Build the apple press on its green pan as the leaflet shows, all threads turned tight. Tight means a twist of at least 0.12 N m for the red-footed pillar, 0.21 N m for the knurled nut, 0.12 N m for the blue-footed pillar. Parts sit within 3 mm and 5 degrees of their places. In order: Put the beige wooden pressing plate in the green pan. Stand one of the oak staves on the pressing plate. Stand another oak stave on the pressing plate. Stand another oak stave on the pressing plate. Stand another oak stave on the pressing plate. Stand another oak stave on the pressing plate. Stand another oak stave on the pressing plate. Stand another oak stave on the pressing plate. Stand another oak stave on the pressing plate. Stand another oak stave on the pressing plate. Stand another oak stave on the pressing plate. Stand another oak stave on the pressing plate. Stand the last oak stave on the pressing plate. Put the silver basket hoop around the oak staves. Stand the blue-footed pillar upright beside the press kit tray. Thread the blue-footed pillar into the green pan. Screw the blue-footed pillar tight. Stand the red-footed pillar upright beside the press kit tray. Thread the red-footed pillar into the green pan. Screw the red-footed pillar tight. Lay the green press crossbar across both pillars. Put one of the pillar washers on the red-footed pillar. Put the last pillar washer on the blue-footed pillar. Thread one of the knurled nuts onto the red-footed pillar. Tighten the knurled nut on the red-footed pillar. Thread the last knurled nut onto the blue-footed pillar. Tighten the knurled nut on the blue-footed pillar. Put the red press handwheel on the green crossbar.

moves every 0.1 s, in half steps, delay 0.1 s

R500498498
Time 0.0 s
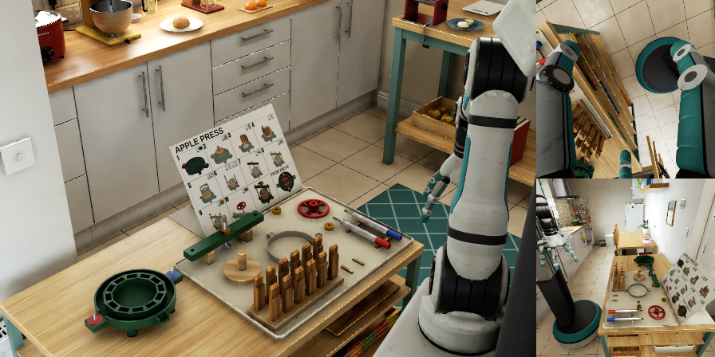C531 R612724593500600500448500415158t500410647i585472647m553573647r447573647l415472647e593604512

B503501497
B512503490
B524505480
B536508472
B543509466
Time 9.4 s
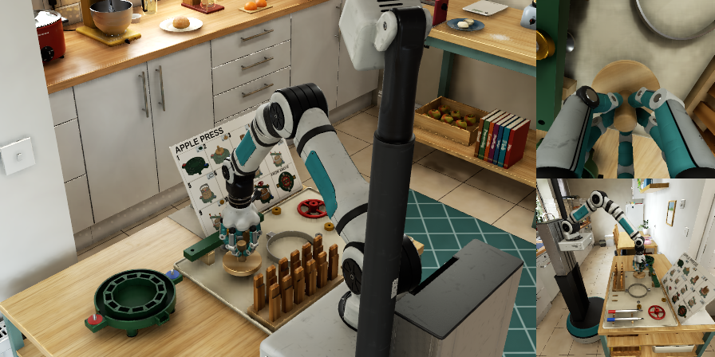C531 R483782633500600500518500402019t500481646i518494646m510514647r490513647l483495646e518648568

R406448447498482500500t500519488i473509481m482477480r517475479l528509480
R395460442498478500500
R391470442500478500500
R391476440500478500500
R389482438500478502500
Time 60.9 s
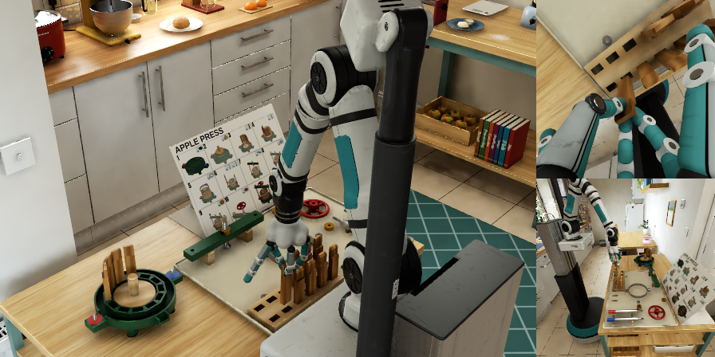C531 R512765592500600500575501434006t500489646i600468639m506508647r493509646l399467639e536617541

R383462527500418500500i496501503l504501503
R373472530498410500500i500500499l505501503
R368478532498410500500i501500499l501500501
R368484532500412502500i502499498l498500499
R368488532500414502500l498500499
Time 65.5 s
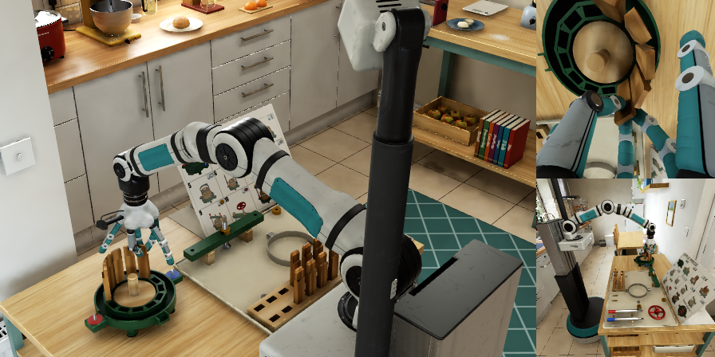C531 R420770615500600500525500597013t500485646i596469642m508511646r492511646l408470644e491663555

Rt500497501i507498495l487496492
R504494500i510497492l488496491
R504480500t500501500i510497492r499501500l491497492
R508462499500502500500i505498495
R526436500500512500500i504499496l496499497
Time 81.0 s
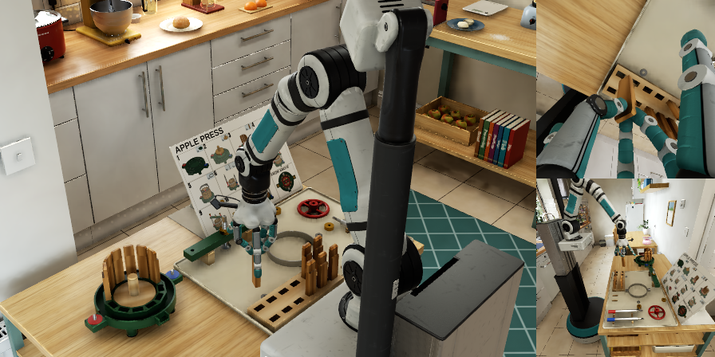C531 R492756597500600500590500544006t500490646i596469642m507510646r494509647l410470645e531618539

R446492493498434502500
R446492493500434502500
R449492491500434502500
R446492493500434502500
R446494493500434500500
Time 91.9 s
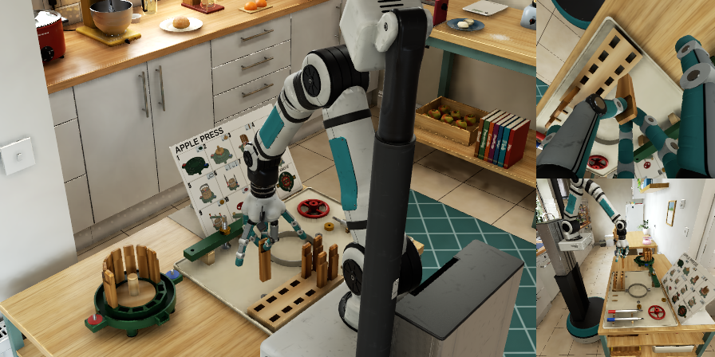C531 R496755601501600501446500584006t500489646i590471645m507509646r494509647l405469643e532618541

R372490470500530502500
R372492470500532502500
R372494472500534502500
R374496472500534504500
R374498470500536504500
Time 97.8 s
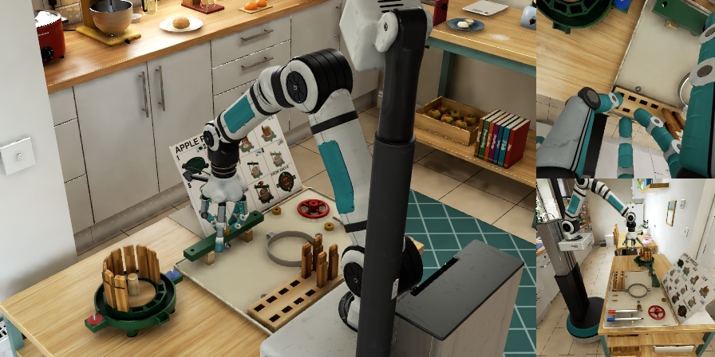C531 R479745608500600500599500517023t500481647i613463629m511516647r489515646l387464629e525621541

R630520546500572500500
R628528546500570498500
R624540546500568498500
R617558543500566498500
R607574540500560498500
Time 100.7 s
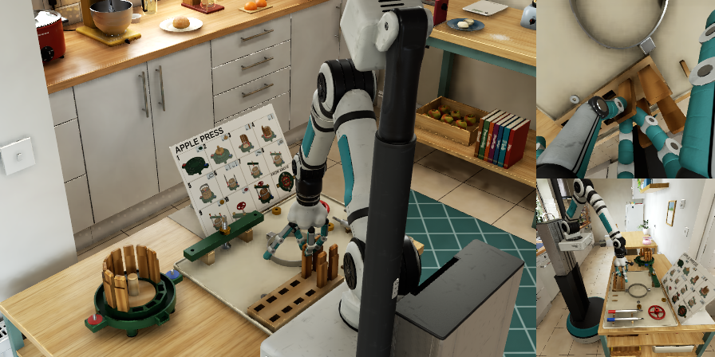C531 R527777626500600500571500430009t500489648i613463629m508511648r492511648l387464629e540633564

Rt500513491i495502505m494491493r506491493l506502505
Rt500514491i493503506m493490493r506490493l506502505
R502492498i493502506l506502505
R502478498i494502505l506502505
R500458498i494502505l506502505
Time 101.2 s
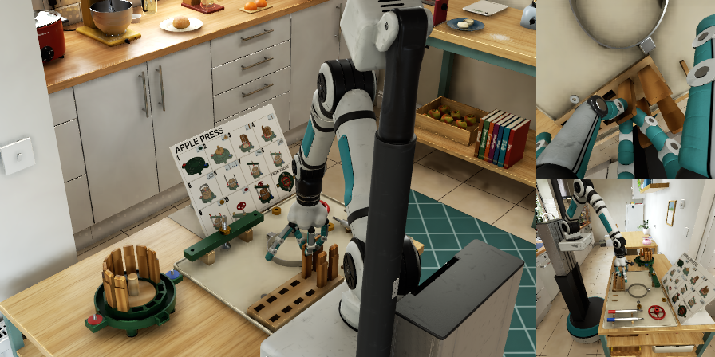C531 R527777626500600500571500430007t500490646i606465635m507510646r493510646l394466635e540633564

R500438496500498500500l506502504
R487432493500478500500l506502504
R461440482500436500500
R444456475500412500500i499500501l505502503
R448472477498418500500
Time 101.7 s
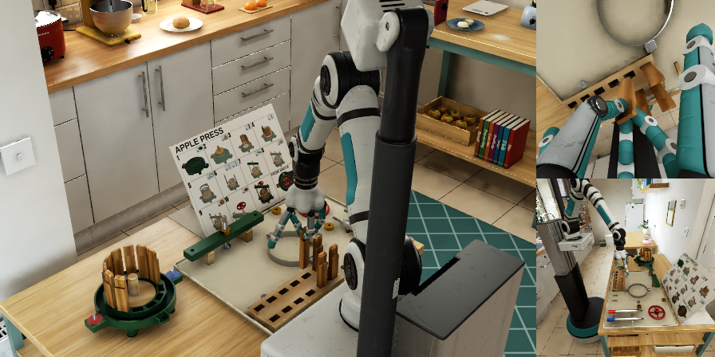C531 R523762624500600501585500447007t500490646i601467640m507510646r493510646l402468641e540626556

R458484480498430500500
R461486482500434502500m494490493l503501502
R462488480500434502500
R460490480500434500500
R459490482500434500500
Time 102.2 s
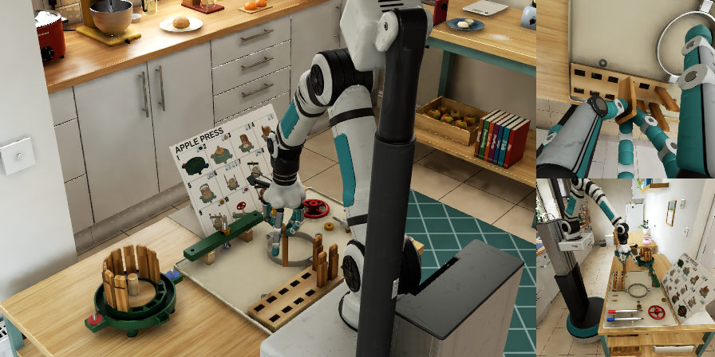C531 R511757619500600500599500514007t500490646i600467640m507510646r493510646l407470644e536623551

R459490482500436502500m495490494l500499499
R459490482500436502500
R461492482500434500500r505490494
R459492482500434500500l503501501
R459494482500434500500
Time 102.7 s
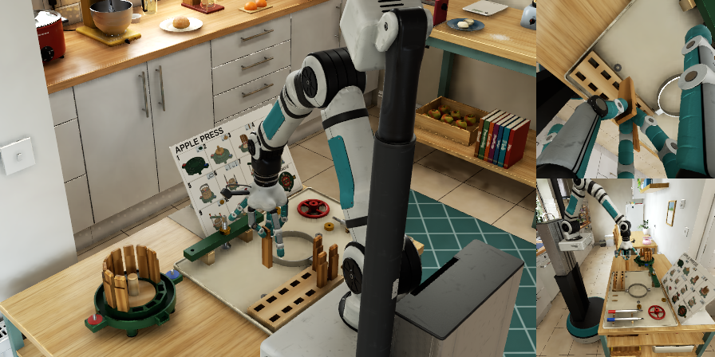C531 R499755614500600500573500569007t500490646i600467640m507510646r493510646l408470644e532622548

R461494482500434500500
R462494480498436502500
R462494480498436502500
R459494482500434500500
R459494482502434500500
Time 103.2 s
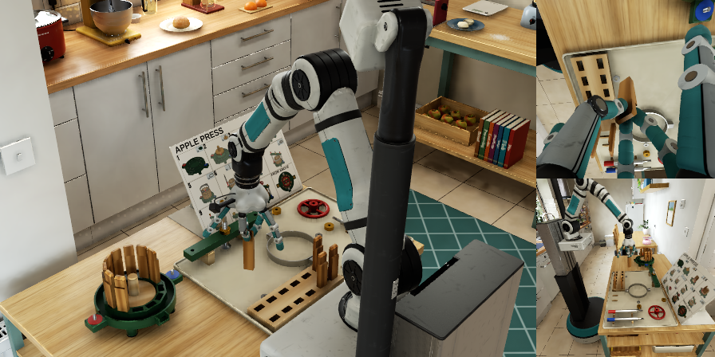C531 R488754609500600500520500598007t500490646i600467640m507510646r493510646l411471645e527622546

R461494482500436502500
R461496482500436502500
R461496482500434500500
R461496482500434500500
R459496482500436500500
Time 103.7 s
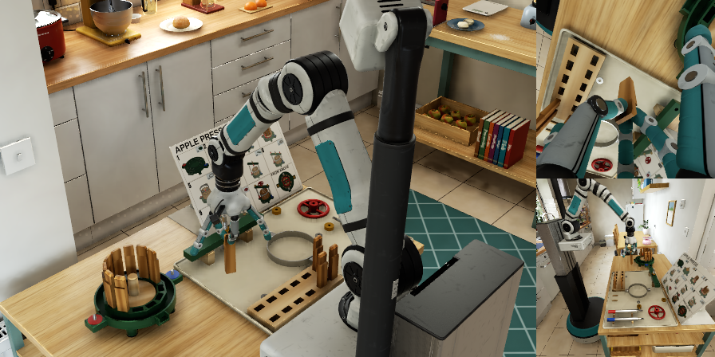C531 R477753605500600500459500591007t500490646i600467640m507510646r493510646l411471645e523623544

R461496482500436500500
R461496482500434500500
R461496482500434502500
R461498482500436502500
R461498482500436500500
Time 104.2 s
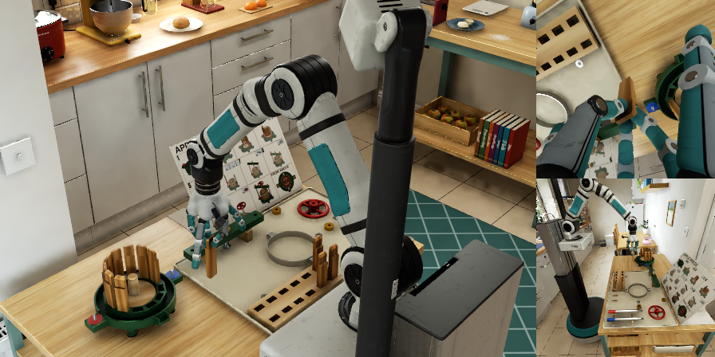C531 R465753600500600500414500551007t500490646i600467640m507510646r493510646l411471645e518624542

R461498482500436500500
R461498482500436500500
R461498484500436502500
R459498484500436502500
R461500482500436500500
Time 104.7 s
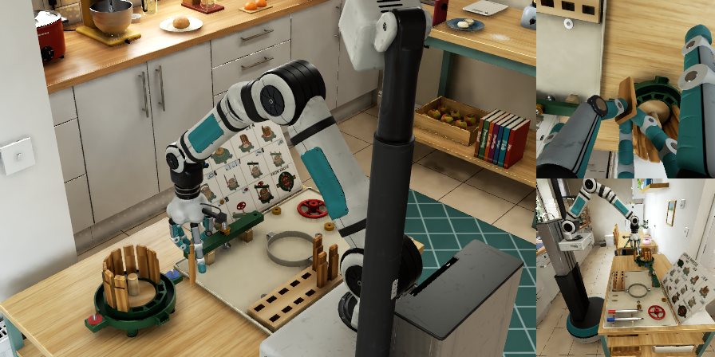C531 R454753596500600500400500493007t500490646i600467640m507510646r493510646l411471645e513627541

R461500482500436500500
R461500482500438502500
R461500482500438502500
R463500483500436500500
R461500482500436500500m496489493r504490494
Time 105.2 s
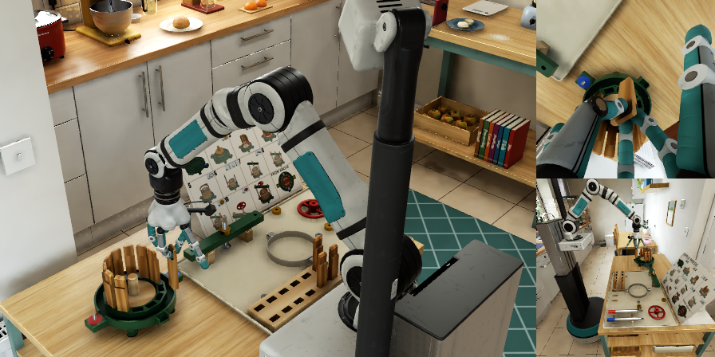C531 R442753591500600500422500438007t500490646i600467640m507510646r493510646l411471645e507630540

R461502482500438502500
R461502484500438502500
R463502485502438500500
R456508480502428500500
R442516475500408502500
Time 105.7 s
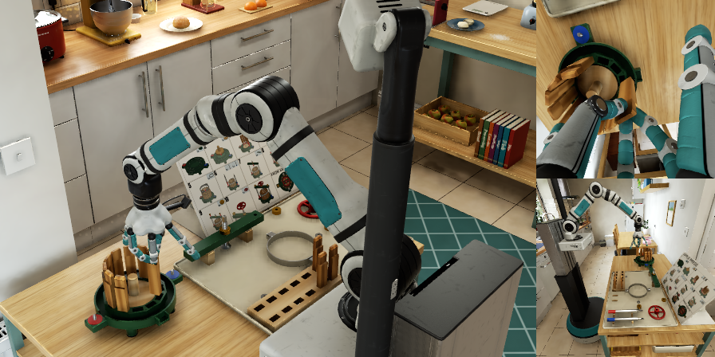C531 R431754587500600500470500405007t500490646i600467640m507510646r493510646l411471645e501634539

R446524477500414502500
R469530485500448500500
R491524493500480500500
R502510500500494502500
hold
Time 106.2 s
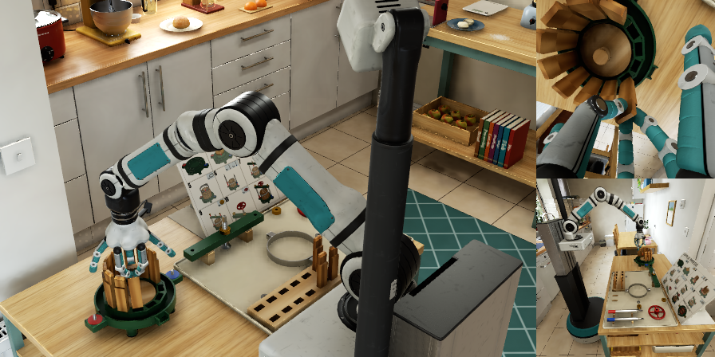C531 R420761582500600500527500404007t500490646i600467640m507510646r493510646l411471645e493641538

R504498500
hold
hold
hold
R506496501
R506496503
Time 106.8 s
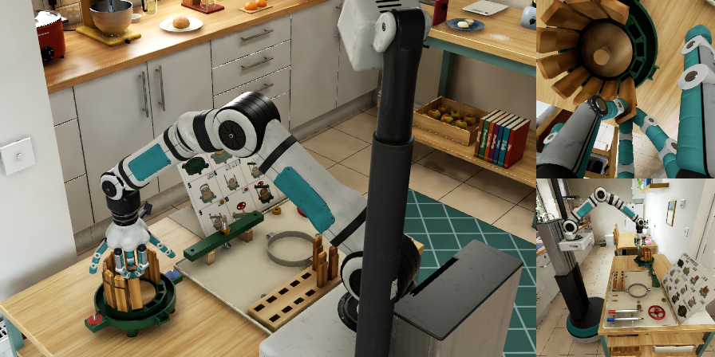C531 R420761582500600500527500404007t500490646i600467640m507510646r493510646l411471645e493641538

hold
R504498500
hold
hold
R502504502
R502510504
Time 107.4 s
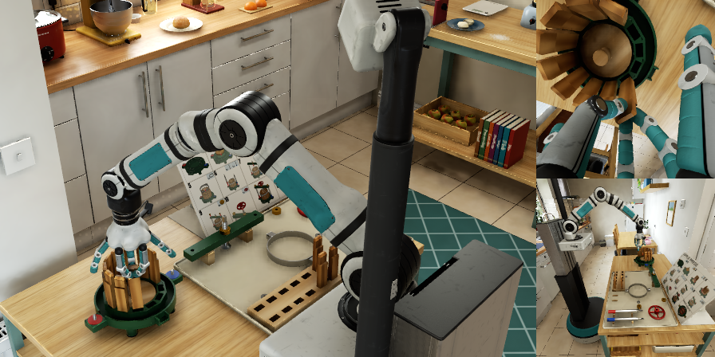C531 R421761582500600500527500404007t500490646i600467640m507510646r493510646l411471645e494641539

R502512504
R502510502
R502518500
R502528500
R502526500
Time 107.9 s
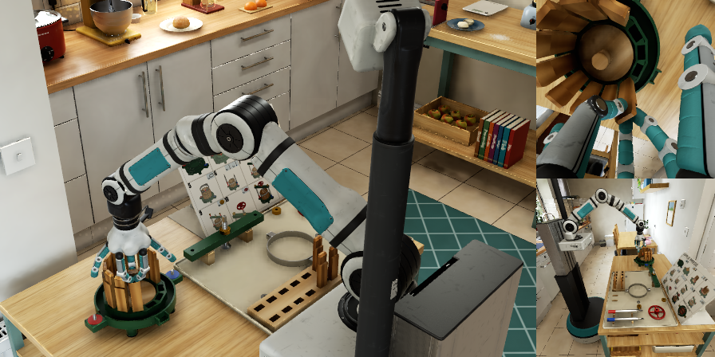C531 R420766583500600500527500404007t500490646i600467640m507510646r493510646l411471645e492643540

R504516500
hold
hold
Rm496490495r503490495
R502500500
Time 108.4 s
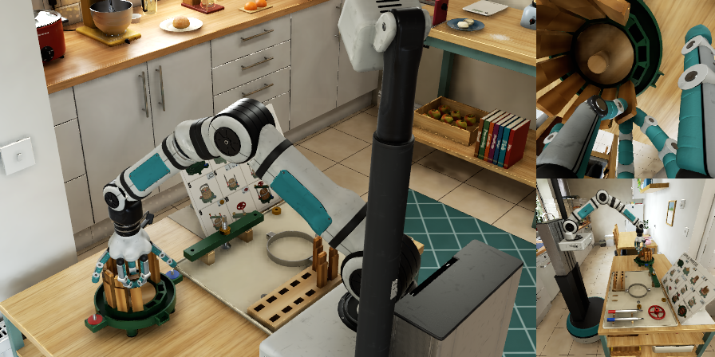C531 R420769583500600500527500404007t500490646i600467640m507510646r493510646l411471645e491646540

Rt500511494m497492496r502492496
Rt500504498m499497498r501497498
Rt500499500m500500499r500500499
Rr500501500
Rm501501500r500501500
Rt500500499r499501500
Rt500498499m502502500r498502500
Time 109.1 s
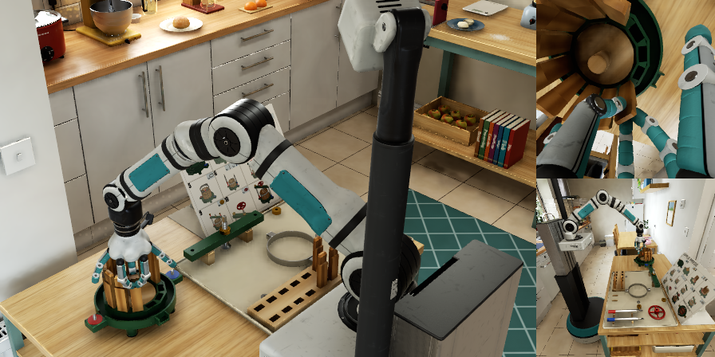C531 R420770583500600500527500404011t500488647i600467640m508511646r492511646l411471645e491646540

Rt500492499i504499497m504505500r496505500l493498497
Rt500493500i507498495l485495491
Ri507498494m502503501r498503501l484495490
R502494500t500499501i507498494m500500501r499500501l487496491
R504482500i507498494l490497493
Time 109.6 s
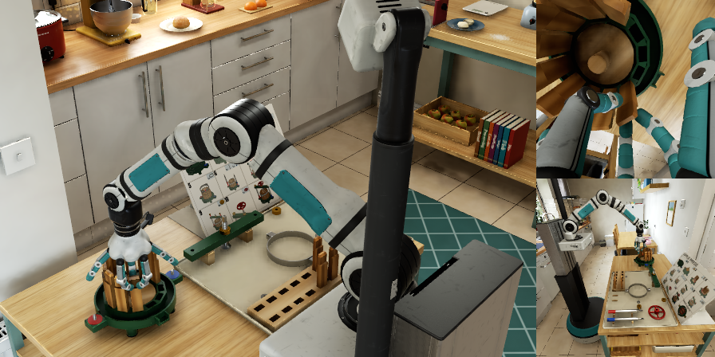C531 R420770583500600500527500404023t500481646i606466635m511516647r489516646l396466637e491646540

R508464501500502500500i506498495m500499500l493498494
R530438507500514500500
R555418515500530500500l498499497
R588420524500550500500l496499496
R613434533500564500500l498499498
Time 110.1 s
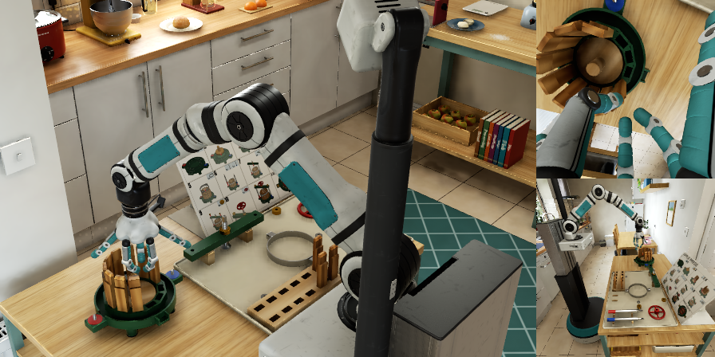C531 R428755585499600501512501401022t500481647i613463629m511515647r488515647l390464632e497637539

R625452536498572500500
R629466538498576498500l497499497
R633478538498580498500
R635484539500584498500
R635490539500586498500l496499496
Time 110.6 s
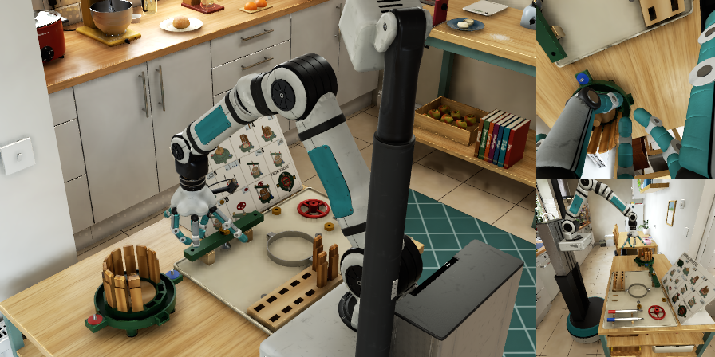C531 R462745595499600500445499417022t500481647i613463629m511515647r488515647l390464632e518622537

R635496539500586498500
R635504539500586498500
R633510538500588498500
R633518538498588498500
R633524538500588500500
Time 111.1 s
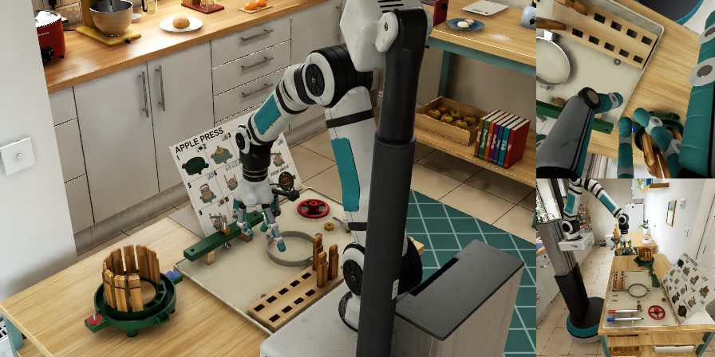C531 R497746605499600500401500483022t500481647i613463629m511515647r488515647l389464631e533616537

R629534536500588498500
R625544536500586498500
R615564533500578498500
R602580527500568498500
R569588518500544498500
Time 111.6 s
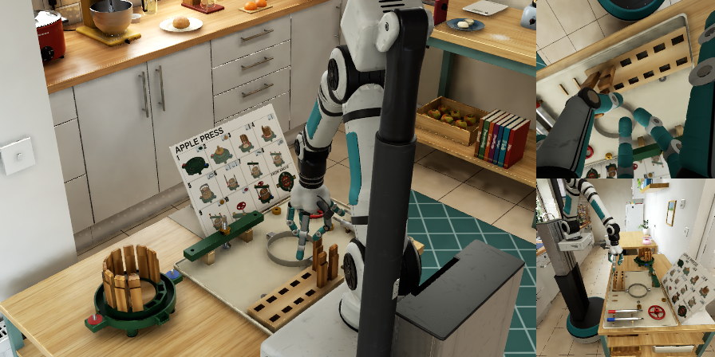C531 R530759614499600499418500557022t500481647i613463629m511515647r488515647l389464631e543619547

R533586509502522498500
R512568501502508498500
R502544498
R500520498
hold
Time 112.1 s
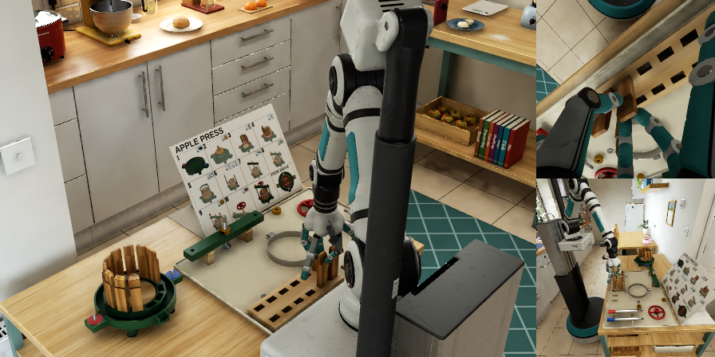C531 R537777617500600500429500570022t500481647i613463629m511515647r488515647l389464631e545629560

hold
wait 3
R500498498
R498498498
hold
hold
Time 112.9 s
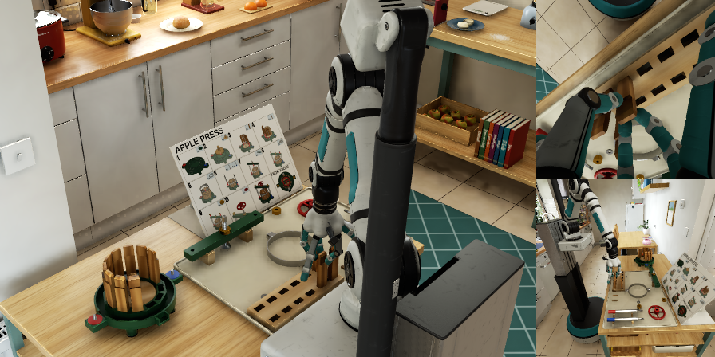C531 R537777617500600500428500570022t500481647i613463629m511515647r488515647l389464631e545629561

hold
Rt500504500m498497500r502498500l498499498
Rt500506500m497496500r503496500
Rt500506500m496496500r504496500
Rt500506500m496495500r504496500
Rt500506500m496495500r504495500
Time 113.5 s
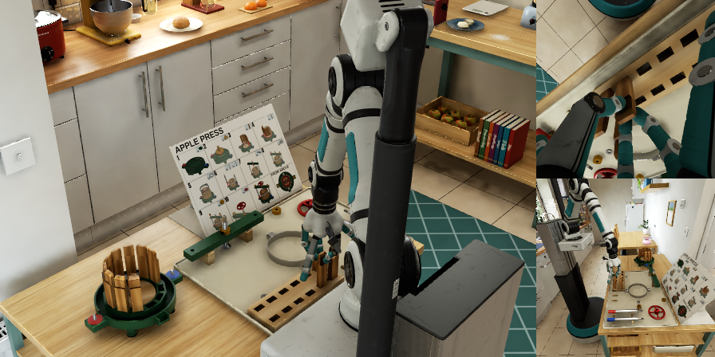C531 R537777617500600500428500570012t500487647i613463629m508511647r491512647l389464631e545629561

Rt500503499m498496499r503495499
Rt500504497m498496497r502497497
R502500496t500509494i498501502m495493495r504494495l501500500
Rt500514491i495502505m493490493r506491493l504501503
Rt500515491i493502506m492490492r507490493l506502505
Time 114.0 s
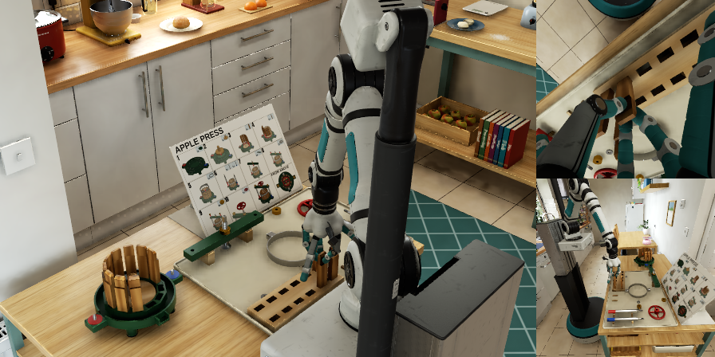C531 R537777616500600500428500570007t500489647i612464630m507509647r493510647l391464633e545629561

R500490498t500514492i493502506l505502504
R500476498i494502505l503501502
R500458498i494502505l501501501
R500438498
R483430492
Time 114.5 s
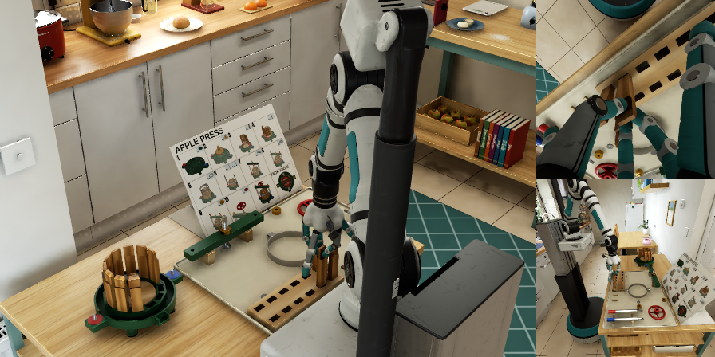C531 R537771617500600500428500570006t500490647i602467639m506509647r493510646l401468641e545627558

R445436483500498500500m494489493l500500499
R410450474500496500500
R385462467498494500500l501500501
R373472464l506502503
R369478464500496502500
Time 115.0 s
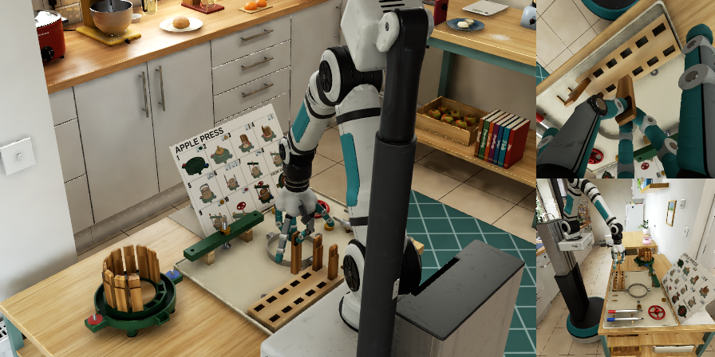C531 R516757611501600500426501568006t500490647i600467640m506509647r493510646l401468640e540620546

R369482462500496502500l503501502
R367484462500496502500l504501502
R367488462
R367492464500498502500l502500501
R369496464l502500501
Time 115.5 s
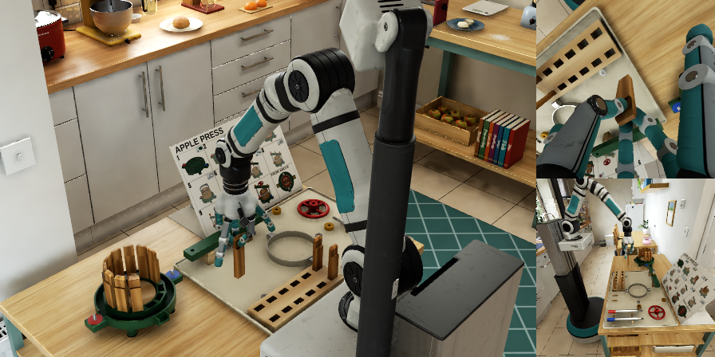C531 R479753601501600500425500566006t500490647i600467640m506509647r493510646l409470644e526621541

R367500464500502502500
R367502464500504502500
R369506464500504502500
R377512466500506502500
R388522470500506502500
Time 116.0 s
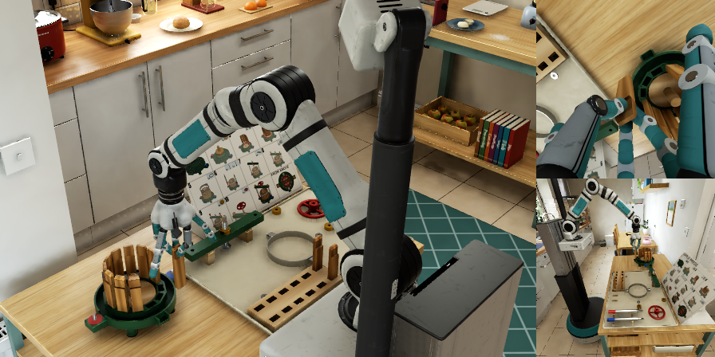C531 R443754591501600500426500567006t500490647i600467640m506509647r493510646l410470645e508629540

R416528476500504502500
R457532488
R488526497500502504500
R502512500
hold
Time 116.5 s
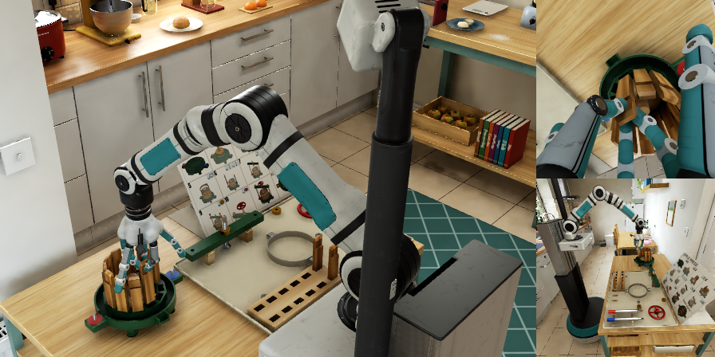C531 R427761587500600500428500570006t500490647i600467640m506509647r493510646l410470645e497639540

hold
hold
hold
R506498503
hold
hold
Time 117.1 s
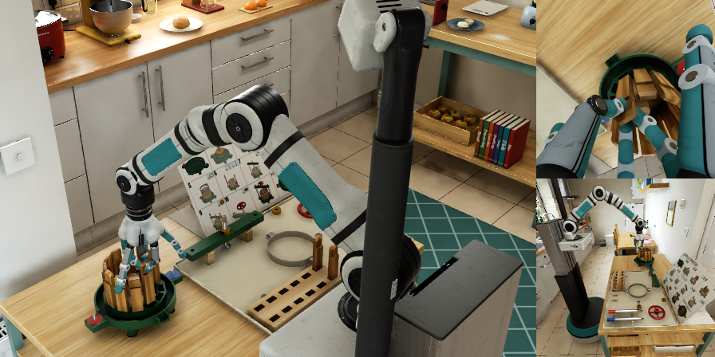C531 R427761587500600500428500570006t500490647i600467640m506509647r493510646l410470645e497639541

hold
R506504499
R506508499
R506512499
R504512500
R504520500
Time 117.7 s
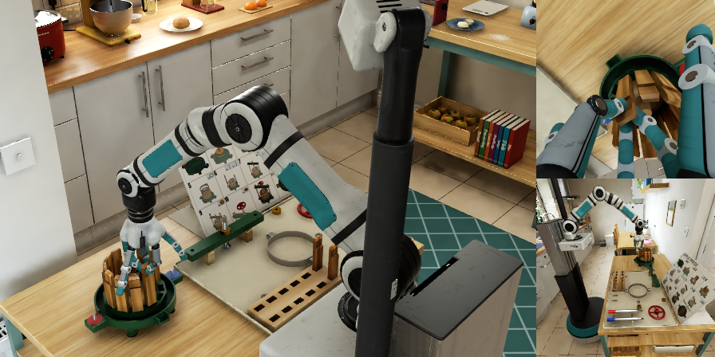C531 R428763587500600500428500570006t500490647i600467640m506509647r493510646l410470645e496640541

R502526500
R502524500
R502516500
R504506500
hold
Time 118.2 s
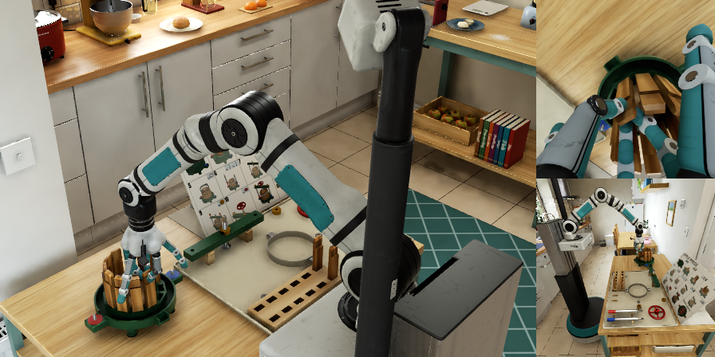C531 R428769587500600500428500570006t500490647i600467640m506509647r493510646l410470645e495643542

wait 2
Rt500510494m496492495r505493495
Rt500504498m498497498r502497498
Rt500499500m500501500r500501500
hold
Rt500499500m501500500r499500500
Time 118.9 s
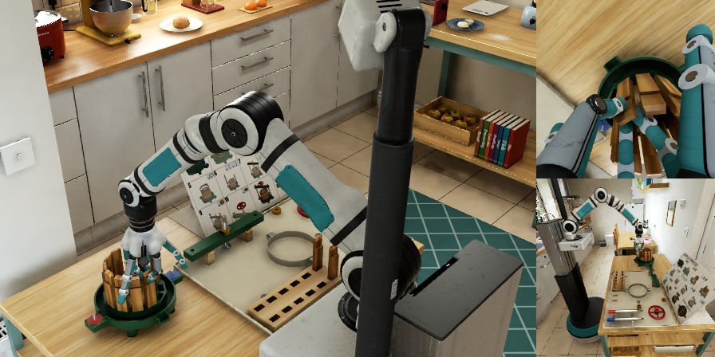C531 R428769587499600500428500570009t500488647i600467640m507511647r493511647l410470645e495643542

Rm501500500r499500500
Rt500497499m502502499r498502499
Rt500493499i504499497m504506499r496506499l492498496
Ri507498495m504505500r496505500l487496492
Rt500496500i509497492m502503500r498503500l487496492
R502494500i508497493r500500501l489497492
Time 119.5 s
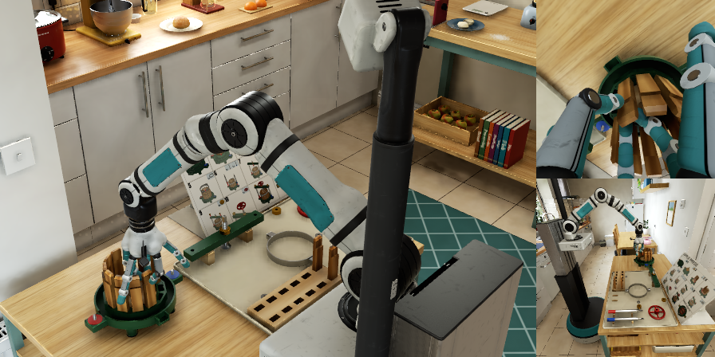C531 R428770587500600500428500570021t500482646i604466637m511515646r489515646l404468642e495643542

R502482500i507498494l490497492
R504462500i506498494l492497493
R514438503500508500500t500501500i503499497l494498495
R529424511500520500500i502499498
R564428528500548500500
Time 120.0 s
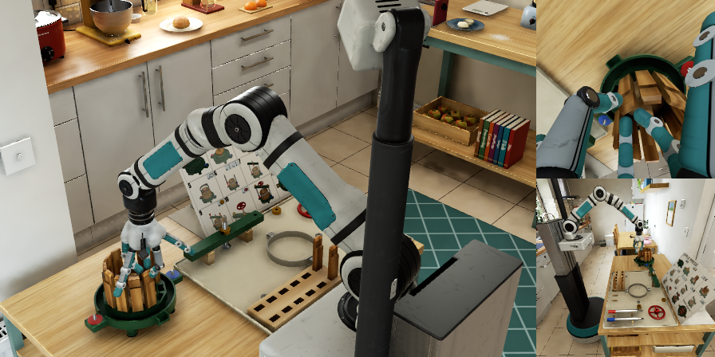C531 R429762587500600500430500571022t500481646i610464632m511515646r489515647l389464631e497639541

R598442543498576500500i503499497
R618458551498592500500
R624472554498600498500
R626482554500602498500
R626488554500604498500
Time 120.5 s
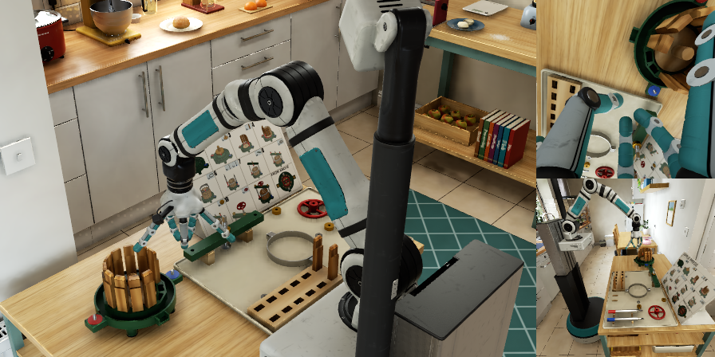C531 R454748598499600500492500600022t500481646i611464631m511515646r489515647l387463629e514626541

R628494554500606498500
R628500554500606498500
R626504554500606500500
R626510554500606500500
R626516554500606498500
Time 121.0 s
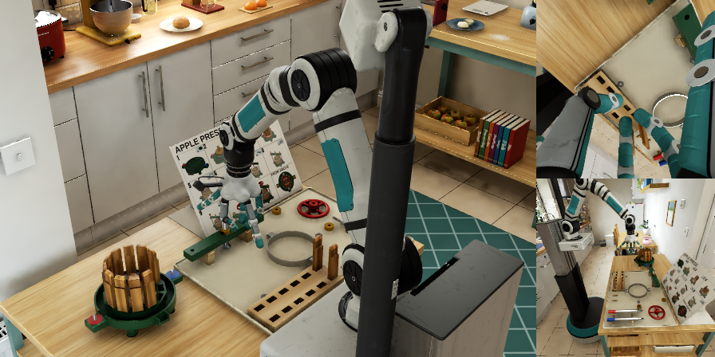C531 R487748613499600500579501561022t500481646i611464631m511515646r489515647l387463629e529621545

R624520554500606498500
R622530551500604498500
R620540549500602498500
R612556547500594498500
R597570541500582498500
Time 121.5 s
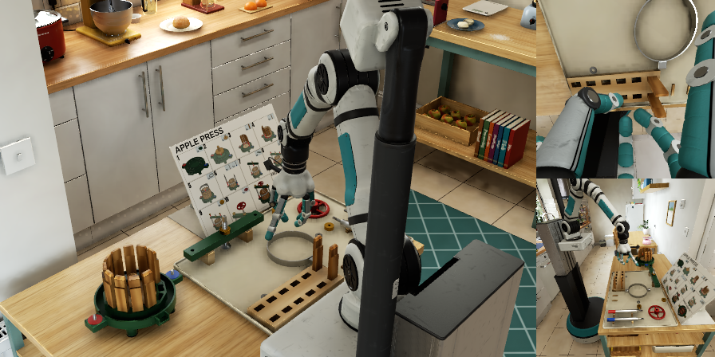C531 R520755627499600499595501468022t500481646i611464631m511515646r489515647l387463629e540624554

R564580528502554498500
R531580511502526498500
R510562501502510498500
R500540498
R498518498
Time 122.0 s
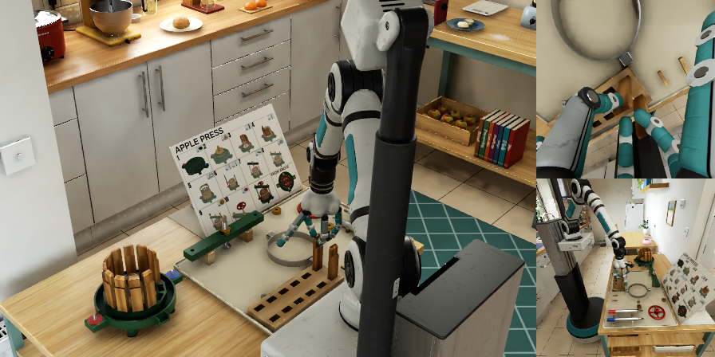C531 R536775634500600499571500430022t500481646i611464631m511515646r489515647l387463629e545635567

hold
hold
hold
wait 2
R498498496
hold
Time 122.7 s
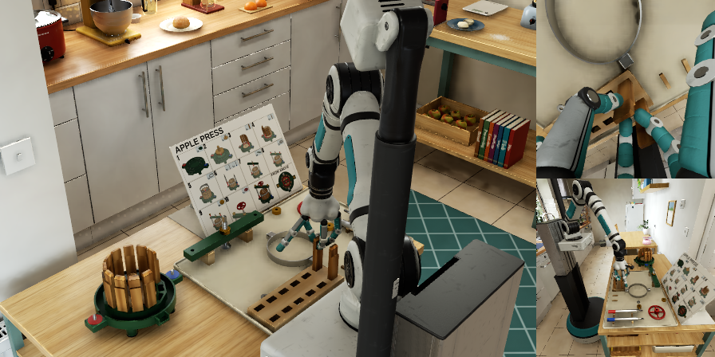C531 R535777634500600500571500430022t500481646i611464631m511515646r489515647l387463629e545637568

hold
hold
Rt500503501m499498501r502497500
Rt500504501m498497501r503496500
Rt500505500m497496500r503495500
Rt500506499m496495499r503495499
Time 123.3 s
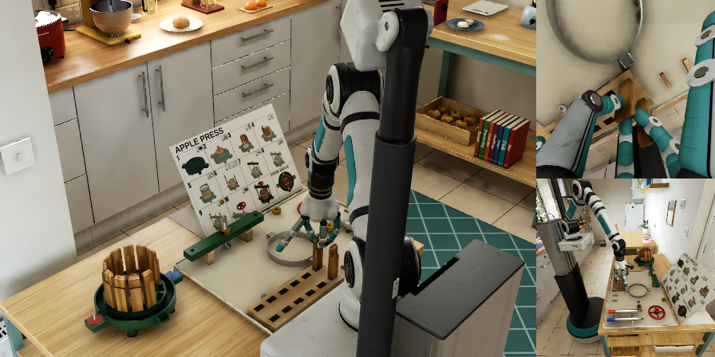C531 R535777634500600500571500430016t500484647i611464631m510514647r491512647l387463629e544637568

Rt500506499m496495499r503495499
Rt500504500m497496500r503495500
Rt500503498m499498498r502498498
Rt500508495i499500501m496494496r505494495l502501502
Rt500513492i496501503m494491493r507491492l505502505
